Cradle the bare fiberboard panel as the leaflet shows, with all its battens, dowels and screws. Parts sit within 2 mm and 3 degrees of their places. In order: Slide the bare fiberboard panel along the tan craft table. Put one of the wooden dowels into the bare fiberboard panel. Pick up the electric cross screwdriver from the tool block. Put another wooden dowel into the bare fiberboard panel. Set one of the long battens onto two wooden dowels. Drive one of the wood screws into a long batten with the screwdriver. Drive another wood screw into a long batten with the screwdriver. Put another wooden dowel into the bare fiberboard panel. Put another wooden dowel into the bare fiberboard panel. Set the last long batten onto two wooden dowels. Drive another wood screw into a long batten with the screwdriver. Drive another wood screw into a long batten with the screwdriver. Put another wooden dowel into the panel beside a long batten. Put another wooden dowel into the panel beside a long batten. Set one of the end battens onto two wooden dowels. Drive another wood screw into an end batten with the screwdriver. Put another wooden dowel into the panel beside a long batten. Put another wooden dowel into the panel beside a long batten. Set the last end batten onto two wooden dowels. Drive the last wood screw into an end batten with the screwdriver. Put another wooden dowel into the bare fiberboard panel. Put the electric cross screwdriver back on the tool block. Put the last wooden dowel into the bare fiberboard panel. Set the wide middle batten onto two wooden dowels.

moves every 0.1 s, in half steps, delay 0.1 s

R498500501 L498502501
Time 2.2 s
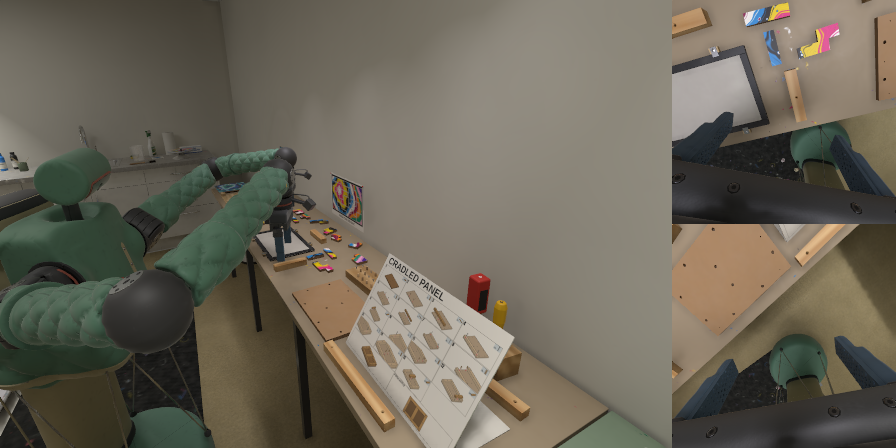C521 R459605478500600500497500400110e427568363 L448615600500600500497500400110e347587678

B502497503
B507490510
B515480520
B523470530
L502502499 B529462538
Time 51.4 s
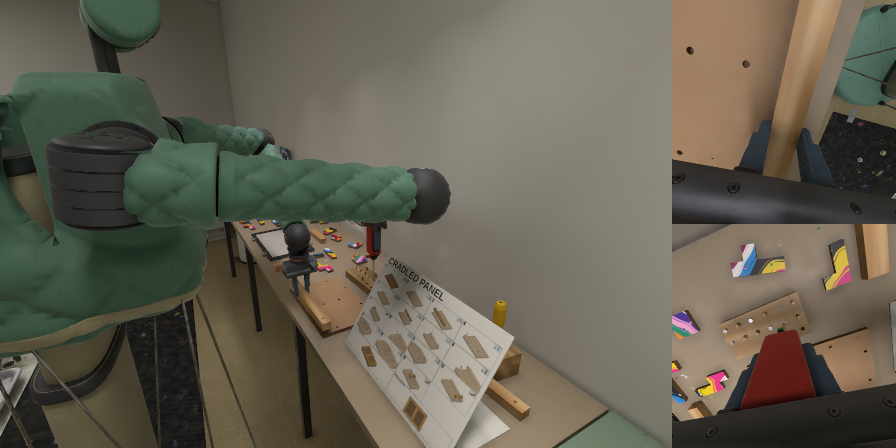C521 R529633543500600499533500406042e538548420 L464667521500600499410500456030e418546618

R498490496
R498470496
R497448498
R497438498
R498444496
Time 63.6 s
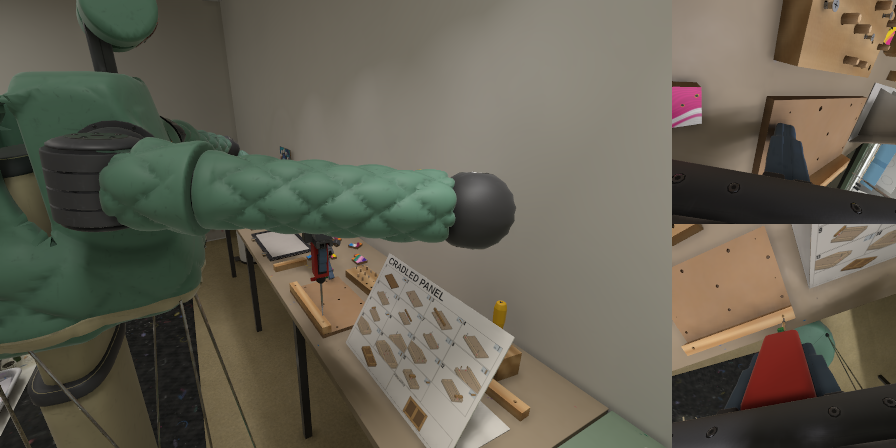C521 R484619480500600500533500406042e546541374 L490672555530573439532432434000e380553624

R497528501
R497532501
R500520500
R499508497
hold
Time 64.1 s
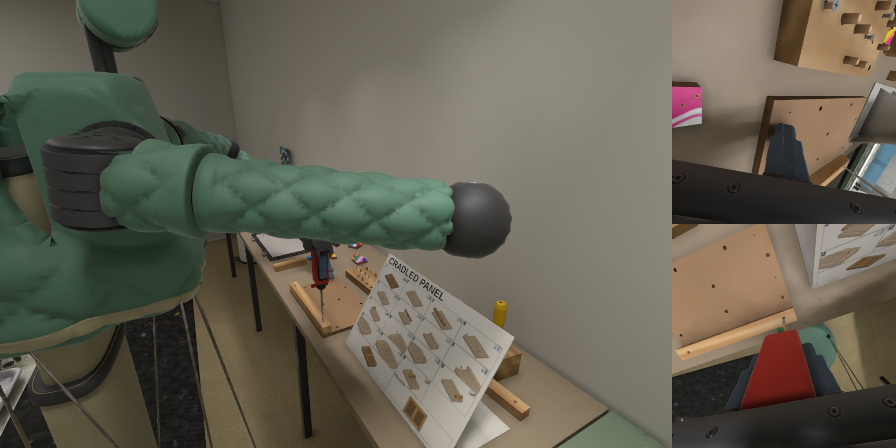C521 R484625480500600500533500406042e546545374 L490672555530573439532432434000e380553624

R498496499
hold
hold
hold
R499496497
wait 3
R498514499
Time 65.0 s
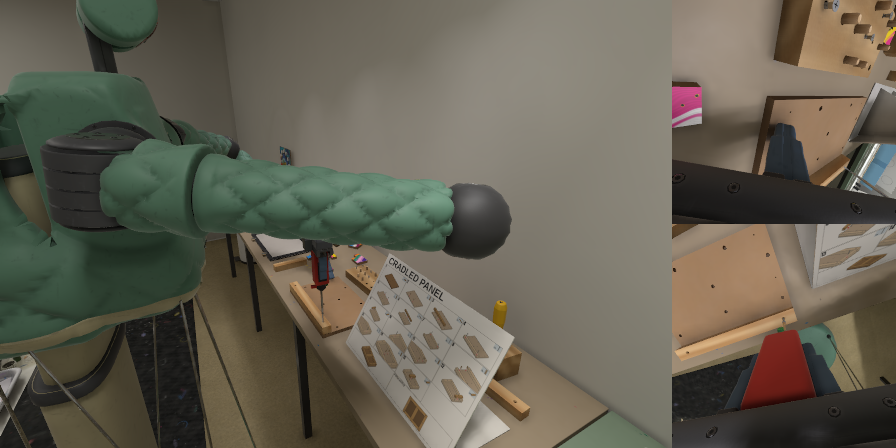C521 R484625480500600500533500406042e546545374 L490672555530573439532432434000e380553624

R498532499
R499536497
R499524497e498512503
R498516499
R498514499
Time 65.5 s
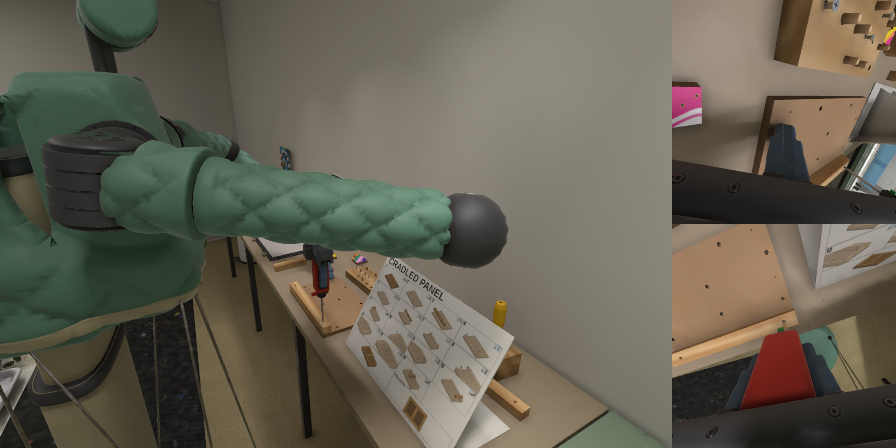C521 R484632480499600500533500406042e545549374 L490672555530573439532432434000e380553624

hold
R499516497
hold
R501518496
hold
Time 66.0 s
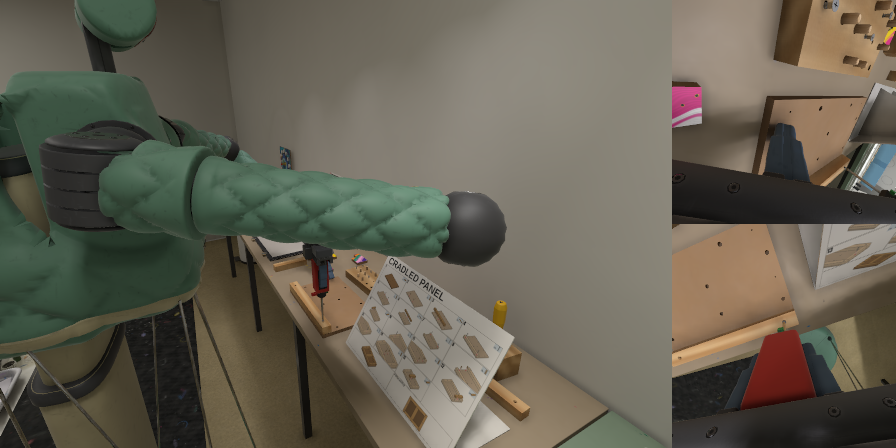C521 R484632481500600499533499406042e545549375 L490672555530573439532432434000e381553624

R499518497
R499518497
R499520497
hold
R499520497
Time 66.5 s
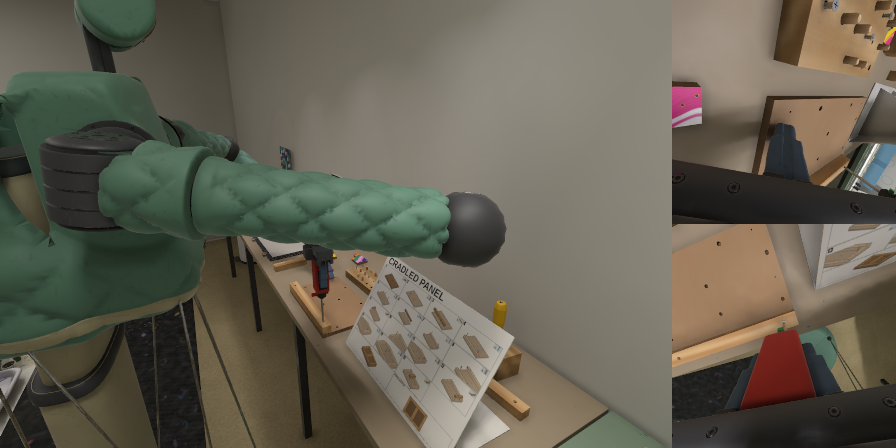C521 R484632481500600499533499406042e545549375 L490672555530573439532432434000e381553624

hold
R499520497
hold
hold
hold
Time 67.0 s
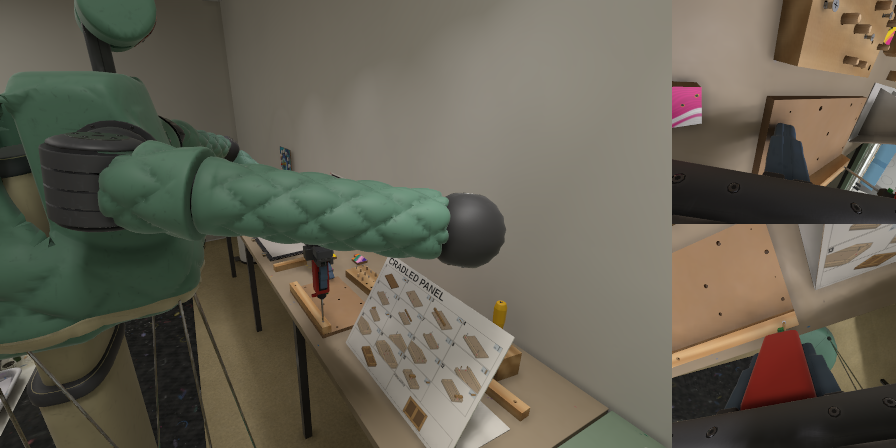C521 R484633481500600499534499406042e545549375 L490672555530573439532432434000e381553624

hold
hold
hold
hold
hold
